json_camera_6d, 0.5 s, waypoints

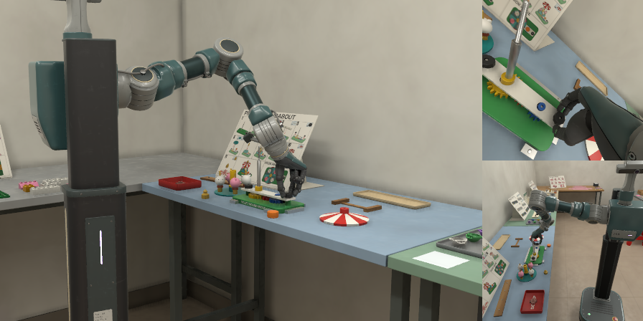R 143 97 1807, 0 99 15, 72 -11 69, 28, tips 16 25 124, 24 69 126, 6 68 126, -10 42 56, -22 41 51. Base. Camera 424, 0 -99 -15
{"arm": {"position": [0.143, 0.097, 1.807], "rotation": [-0.694, -0.107, 0.712, 0.720, -0.107, 0.686], "gripper": 0.028, "thumb": [0.016, 0.025, 0.124], "index": [0.024, 0.069, 0.126], "middle": [0.006, 0.068, 0.126], "ring": [-0.010, 0.042, 0.056], "little": [-0.022, 0.041, 0.051]}, "base": [0.000, 0.000, 0.000]}

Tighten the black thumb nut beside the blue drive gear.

{"arm": {"position": [0.144, 0.098, 1.807], "rotation": [-0.951, 0.049, -0.305, -0.309, -0.144, 0.940], "gripper": 0.034, "thumb": [0.015, 0.023, 0.124], "index": [0.024, 0.072, 0.126], "middle": [0.007, 0.071, 0.125], "ring": [-0.010, 0.040, 0.063], "little": [-0.021, 0.039, 0.058]}, "base": [0.000, 0.000, 0.000]}
